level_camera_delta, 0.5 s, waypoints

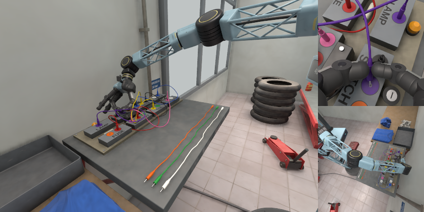R -217 315 709, -16 72 -67, -97 0 23, 2, tips 0 -15 158, 30 105 171, 0 11 161, -30 106 171. Base. Camera 378, -2 39 92, 100 5 0

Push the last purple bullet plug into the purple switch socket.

R497493501492504503498t500514493i500494503m500480487r500491505 B500500500
